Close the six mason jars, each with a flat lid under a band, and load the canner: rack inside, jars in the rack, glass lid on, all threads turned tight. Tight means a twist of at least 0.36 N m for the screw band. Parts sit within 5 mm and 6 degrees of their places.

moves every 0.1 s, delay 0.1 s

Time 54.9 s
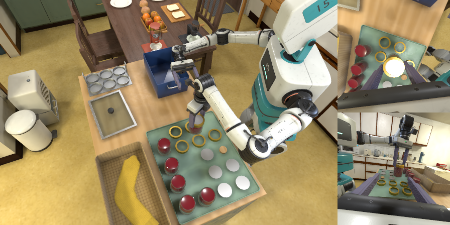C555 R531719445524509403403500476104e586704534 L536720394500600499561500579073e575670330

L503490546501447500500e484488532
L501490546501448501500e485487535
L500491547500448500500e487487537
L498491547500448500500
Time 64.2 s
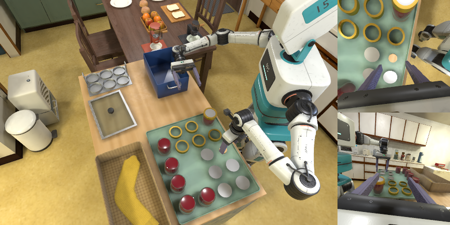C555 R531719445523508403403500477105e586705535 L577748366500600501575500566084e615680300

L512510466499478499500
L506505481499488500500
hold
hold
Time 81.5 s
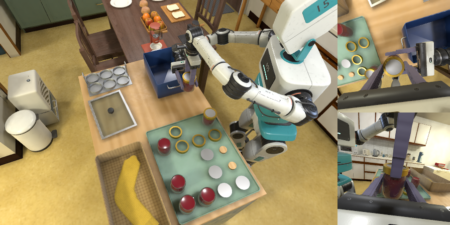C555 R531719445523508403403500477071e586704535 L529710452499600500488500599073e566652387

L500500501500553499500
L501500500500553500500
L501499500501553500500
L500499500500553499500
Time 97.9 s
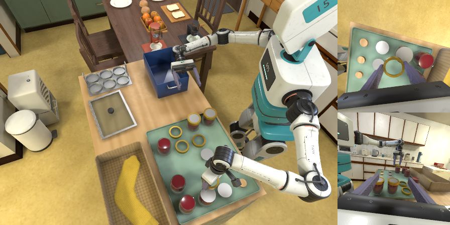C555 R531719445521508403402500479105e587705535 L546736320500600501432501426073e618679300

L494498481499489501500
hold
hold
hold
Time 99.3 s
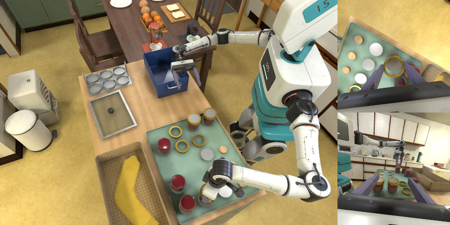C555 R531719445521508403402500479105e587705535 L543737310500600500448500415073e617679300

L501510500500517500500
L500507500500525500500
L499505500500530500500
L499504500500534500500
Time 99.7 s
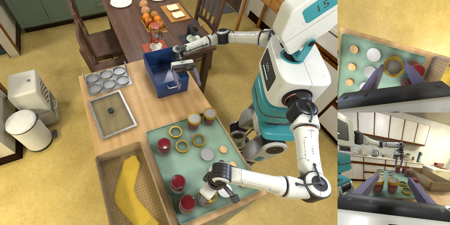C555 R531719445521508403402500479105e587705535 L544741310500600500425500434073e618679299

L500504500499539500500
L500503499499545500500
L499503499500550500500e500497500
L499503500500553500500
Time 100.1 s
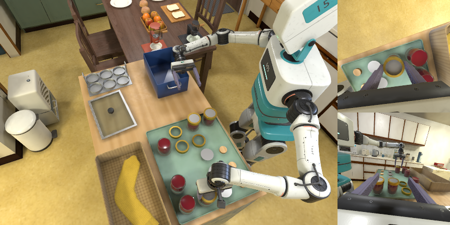C555 R531719445521508403402500479105e587705535 L544743310500600500400500491073e618680300

L499504500500554501500
L499504500500554500500
L499504500500554500500
L499504500500554500500
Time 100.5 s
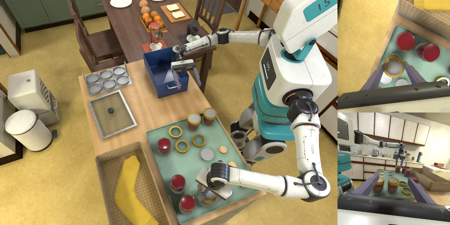C555 R531719445521508403402500479105e587704535 L543743310500600499425501566073e617679300

L500504500500554500500
L500504500500554500500
L500504500500554500500
L500504500500554500500
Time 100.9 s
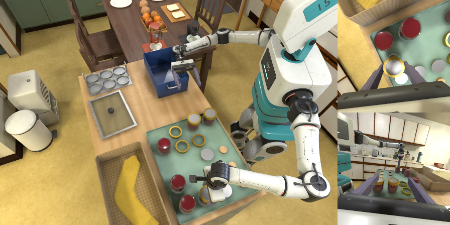C555 R531719445521508403402500479105e587704535 L543743311500600499498501600073e617679300

L500504500500554500500
L501504500500554500500
L501504500500554499500
L501504500500554499500
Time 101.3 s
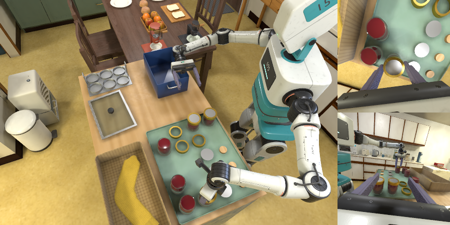C555 R531719445521508403402500479105e587704535 L543744311499600500564501577073e618680300

L501504500500554500500
L501504500500554500500
L501504499500554499500
L501504499499554499500
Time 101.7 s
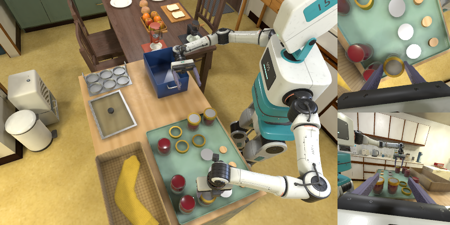C555 R531719445521508403402500479105e587704535 L543744311499600500600501495073e618680300

Re500500501 L501504499499550500500e501497500
L501504500500531500500
L501504500500511499500
hold
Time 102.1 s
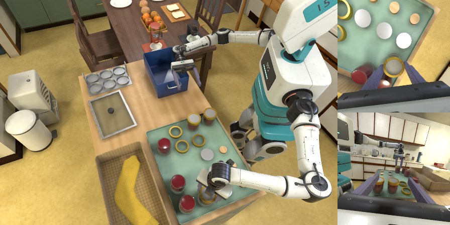C555 R531719445521508403402500479105e587704535 L543744311499600500581500441073e618679299

hold
L501490501500490500500
L501475505500478500500
L499461518500469500500
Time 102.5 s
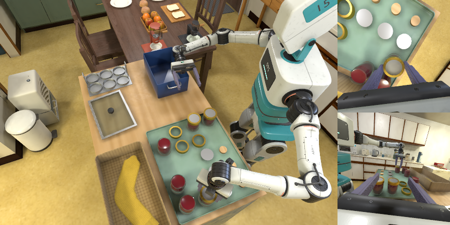C555 R531720445521508403402500479105e587704535 L544741311500600500586500450073e618679299

L499457532500463500500
Re500500501 L498465545500459500500e484491505
L498476555500457501500
L498484560500455500500
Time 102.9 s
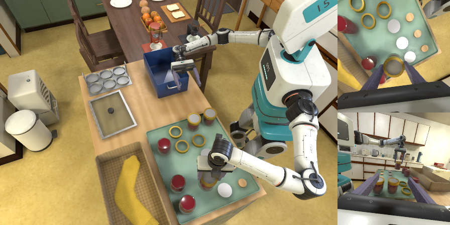C555 R531720445521508403402500479105e587704535 L543726327500600499600500505073e613677301

L498489562501455500500
L498492562501455500500
L497492562501455501500
L497491563501454501500e466486523
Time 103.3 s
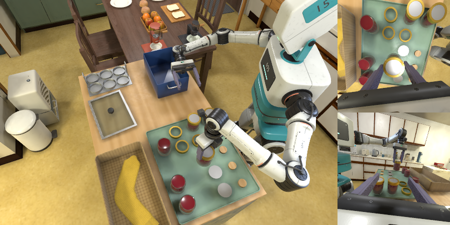C555 R531719445521508403402500479105e587704535 L542722354500600499575500567073e600673307

L496491564501453500500
L495491566501453500500
L494491566500453500500
L493490565500453501500
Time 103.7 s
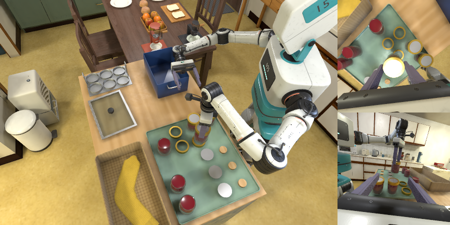C555 R531719445521508403402500479105e587704535 L541718382500600500514500599073e584667319

L493490564500452501500e470482547
L492491564501452501500e474482550
L490491564501453501500e478484554
L489491564501453501500e482485558
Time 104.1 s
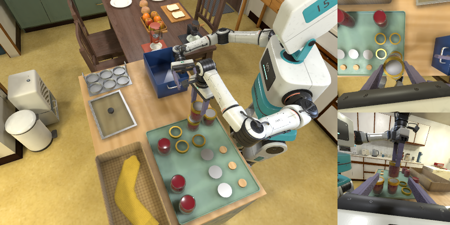C555 R531719445521508403402500479105e587704535 L537715411500600499445501583073e570660341

L487490564500453501500e487486561
L487491563500454501500e492488563
L486491560501455501500e498490563
L488492549501463501500
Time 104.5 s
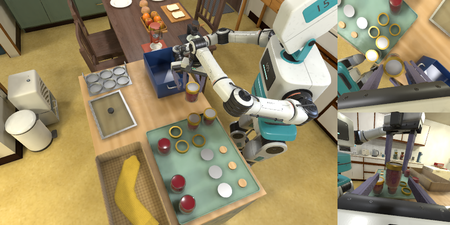C555 R531719445521508403402500479105e587704535 L532711439501600499404501528073e564654368

L491494534501473501500
L495496518500484501500
R500499500500500500460 L497497506500494501500
R500500500500500500460
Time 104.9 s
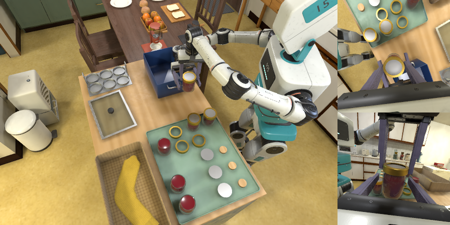C555 R531719445521508403402500479105e587704535 L529710452500600499400500494073e565653387

R500500500500500500460 L499499499
hold
hold
R500500500500500500474
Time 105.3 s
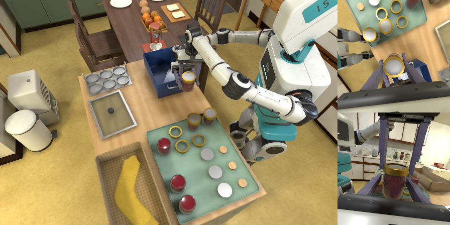C555 R531719445521508403402500478077e587704535 L529710452500600500400500493073e565653387

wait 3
R501500500
hold
hold
L500499500500522500500
L499499500500545500500
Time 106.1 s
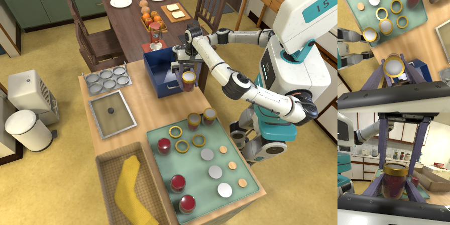C555 R530719445521508403402501479071e587704535 L529710452500600500400500493073e565653387

L499499500500553500500
L499499500500553500500
L500499500501553501500
L500499500501553501500
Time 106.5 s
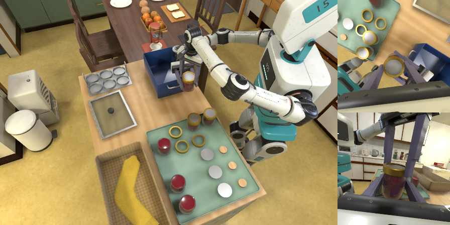C555 R530719445521508403402501479071e587704535 L529710452501600499421501562073e565655388

L499498501500553500500
L499499501500553500500
L500499501501553500500
L500499500501553500500
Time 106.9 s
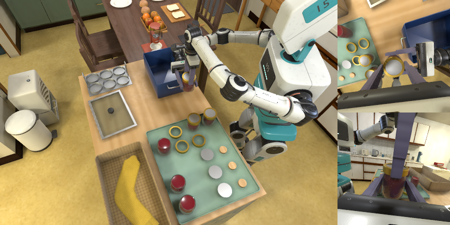C555 R530719445521508403402501479071e587704535 L529710452500600499490501600073e564657388

L500499500501554500500
L500499501501554500500
L500499501501553500500
L500499501500553500500
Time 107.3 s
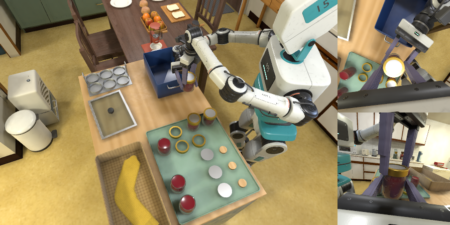C555 R530720445521509403402501479071e587704535 L529710452500600499566501576073e564658388

L501498501500553500500
L501499500501553500500
L501499500501553499500
L500499500500553499500
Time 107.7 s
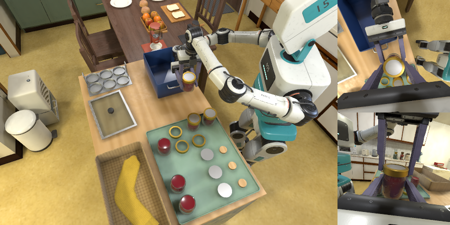C555 R530719445521508403402501479071e587704535 L529710453499600500600501505073e563660388

L501499500500554500500
L501499500500554500500
L500499499500553500500
L500499499500550500500
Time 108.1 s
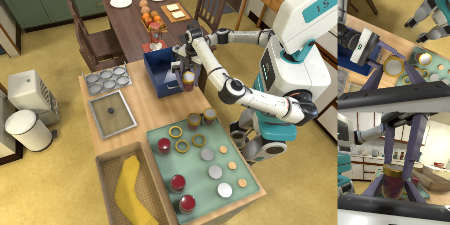C555 R530719445521508403402501479071e587704535 L529711452499600500572500431073e563661387

L500499500500538500500
L501498500500526500500
R500499500500500500500 L501498500500494500500
hold
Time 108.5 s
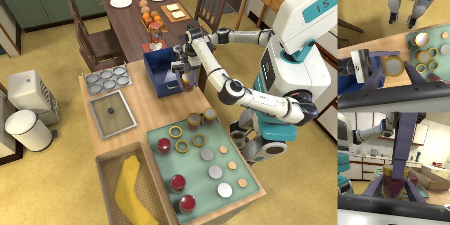C555 R530720445519508402402500481071e588705536 L529711452500600500524500403074e563662387

hold
hold
R500500500500500500500
R500500500 L500499500500502500500
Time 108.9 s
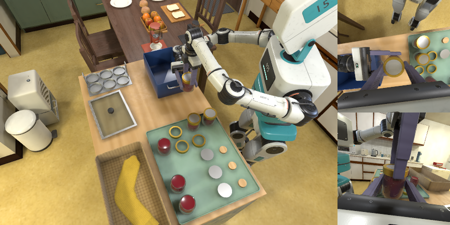C555 R530719445520508402402501480071e587704536 L529710452500600500536500407073e563661387

L500499500500509500500
L501499500500514500500
L501499500500517501500
L501499500500519500500
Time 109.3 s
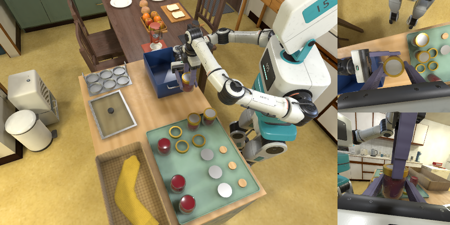C555 R530720445519509402402501481071e587705536 L529711452500600500527500404073e563662387

L501499500499520500500
L501499500500518500500
L501499500500511500500
hold
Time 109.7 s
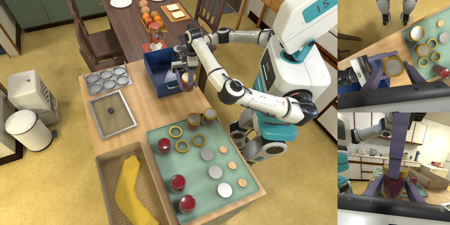C555 R530720445518509402402501482071e588705537 L529711452500600500503500400074e563662388

hold
L500499500500508501500
L500499499500516501500
L500499499500518500500
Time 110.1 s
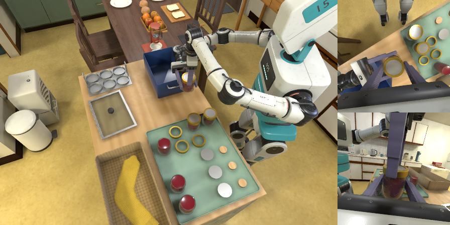C555 R530720445519509402402501481071e587705536 L529711452500600500499500400073e563662387

L500500500500520500500
L501500501500520500500
L501500500500518500500
L500500499501512500500
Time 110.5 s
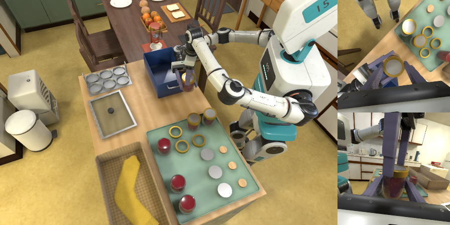C555 R530720445518509402402501482071e588705537 L529711452499600499472499404074e563662387

hold
hold
hold
R501498501499498501534 L501500500500501500504
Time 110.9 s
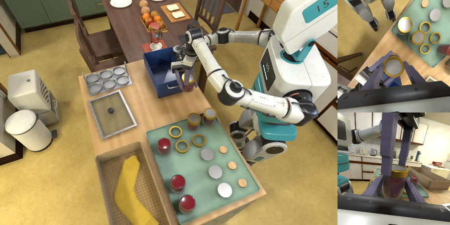C555 R530720445519509402402501481071e587704536 L529711452499600500463500407073e562662387

L501500498
R501498500 L504500486500500500500e499495483
L507499471500496500500e499492465
R501502499500500500500 L510499454500483500500e500496448
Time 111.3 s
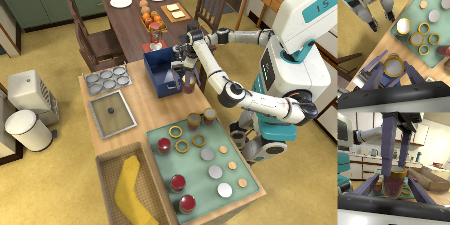C555 R530719445520508402402500480105e587704536 L530711448499600500464499407073e562662384

L514500442500469499500e503502438
L521500439501463499500e509502435
R500500500 L529500441500462499500e515501437
L538500446500461499500e520500442
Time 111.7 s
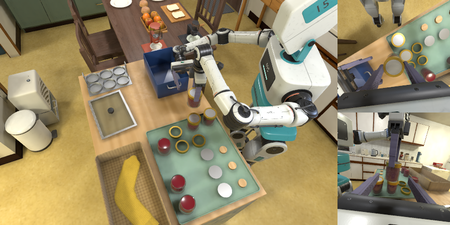C555 R530720445520508402402500480105e587705536 L537712423499600501508501400073e564661358

L545501452500461499500e525499445
L548506457500463499500
L547513463500466499500
L539525473500472499500
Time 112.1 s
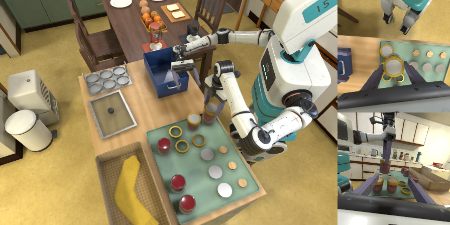C555 R530720445520508402402500480105e587705536 L557715403498600500560501420073e574662333

L528538482500480499500
L515549490499489499500
L506552496499495499500
L502541499
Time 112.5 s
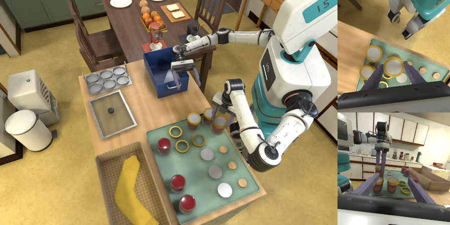C555 R530720445520508402402500480105e587705536 L567734396499600500578501438073e581670322

L501526500
L500512501
L500505500501500500511
hold
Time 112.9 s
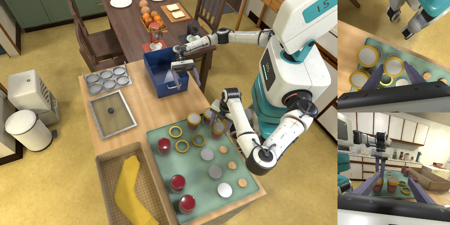C555 R530720445520508402402500480105e587705536 L567744395499600500579500438073e580676322

hold
hold
hold
hold
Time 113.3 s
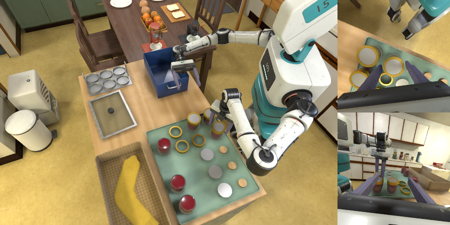C555 R530720445520508402402500480105e587705536 L567744395499600500579501439084e581676321

L500498500
L500488500500499500500
L499478498500497500500
L495478491500488500500
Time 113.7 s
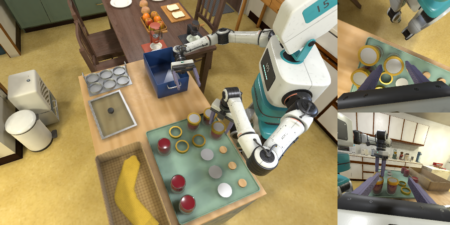C555 R530720445520508402402500480105e587705536 L567741395499600500580501439084e581676321

L492484483500478499500
L488495475500467499500
L484505469500459500500
L482512465500454500500
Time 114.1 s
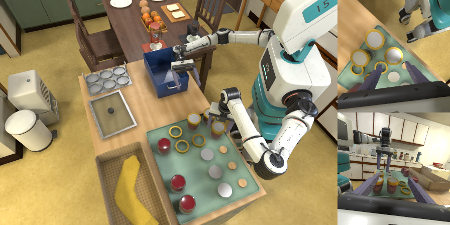C555 R530720445520508402402500480105e587705536 L563736387500600501597500475084e586674317

L482517464500452500500e523505483
L482522464499453500500
L483525466499456500500
L488526475500467501500
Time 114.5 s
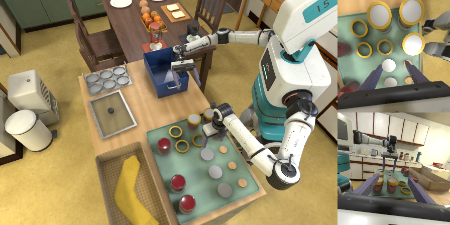C555 R530719445520508402402500480105e587705536 L555744371500600500589500545084e596677309

L493524484500480501500
L497515493500491500500
hold
L500500500499500501500
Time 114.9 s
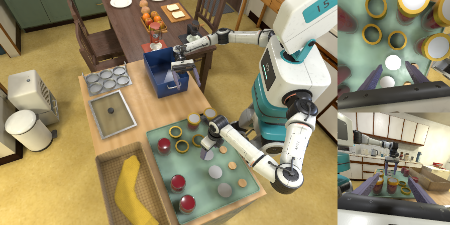C555 R530720445520508402402500480105e587705536 L552753365500600501574500567084e599680307

hold
L500500500500500500500
hold
L499501501
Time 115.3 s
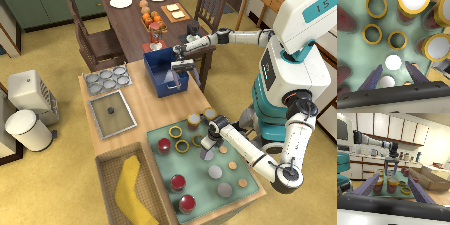C555 R530720445520508402402500480105e587705536 L552753365500600500574500567084e599680307

L498508501
L498517500
L498520500
L499517500
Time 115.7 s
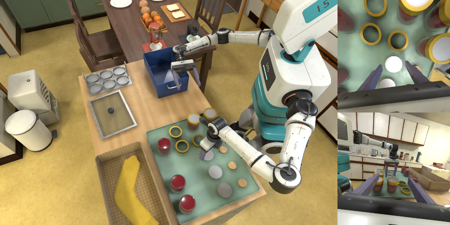C555 R530720445520508402402500480105e587705536 L551758365500600500574500567084e599681307

L500510500
L500503500500500500477
L500500500
hold
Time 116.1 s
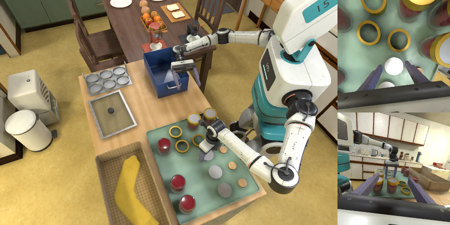C555 R530719445520508402402500480105e587705536 L551761365500600500574500567084e598682308

hold
hold
hold
L500498501
L497488501501498500494
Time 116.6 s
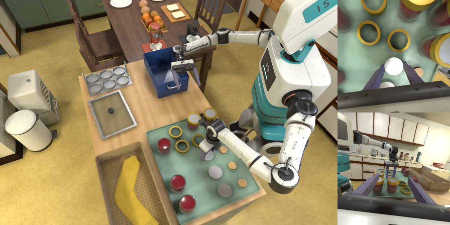C555 R530720445520508402402500480105e587705536 L551761365500600500574500567066e598682308

L492476501501494500500
Re500500500 L478468502500485499500e486488508
L464466505499475499500
L452471507499467500500
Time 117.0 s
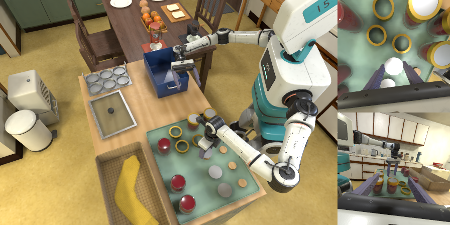C555 R530719445520508402402500480105e587705536 L548754366500600501569499572066e596680309

L444478508500462500500
L441482508500460500500
L440484508499459501500
L441484508499459502500
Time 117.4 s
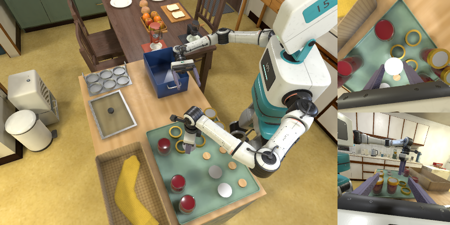C555 R530720445520508402402500480105e587705536 L523741369502600501516499599066e581676322

L444485508499462502500
L454488506499469501500
L466492504499477501500
L482496501499488502500
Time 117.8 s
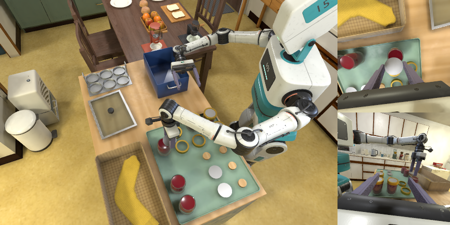C555 R530720445520508402402500480105e587705536 L500735373502600501461500592066e567673341

hold
hold
L499501499500500500500
hold
